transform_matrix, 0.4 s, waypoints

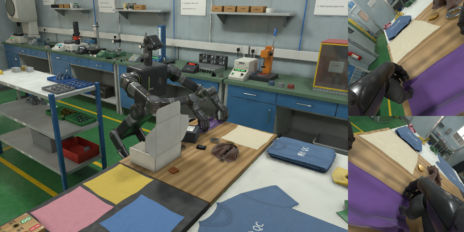R 520 28 843, 0 0 -100, 100 0 0, 31, tips 15 24 124, 21 69 125, 4 70 125, -13 70 122, -28 71 110. L 521 249 844, 0 0 -100, -100 0 0, 31, tips 15 -24 124, 21 -70 125, 4 -70 125, -13 -69 122, -27 -72 109. Base. Camera 1576 -1503 1659, -61 70 -36, 75 66 1
right matrix: 0.001 1.000 0.000 0.520 1.000 -0.001 -0.003 0.028 -0.003 0.000 -1.000 0.843; gripper: 0.031; thumb: 0.015 0.024 0.124; index: 0.021 0.069 0.125; middle: 0.004 0.070 0.125; ring: -0.013 0.070 0.122; little: -0.028 0.071 0.110
left matrix: -0.002 -1.000 0.005 0.521 -1.000 0.002 0.003 0.249 -0.003 -0.005 -1.000 0.844; gripper: 0.031; thumb: 0.015 -0.024 0.124; index: 0.021 -0.070 0.125; middle: 0.004 -0.070 0.125; ring: -0.013 -0.069 0.122; little: -0.027 -0.072 0.109
base: 0.000 0.000 0.000

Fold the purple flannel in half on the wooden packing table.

right matrix: -0.008 1.000 0.001 0.520 1.000 0.008 0.005 0.028 0.005 0.001 -1.000 0.859; gripper: 0.030; thumb: 0.015 0.023 0.124; middle: 0.004 0.069 0.125
left matrix: 0.003 -1.000 0.004 0.520 -1.000 -0.003 0.002 0.250 -0.002 -0.004 -1.000 0.860; ring: -0.013 -0.070 0.121
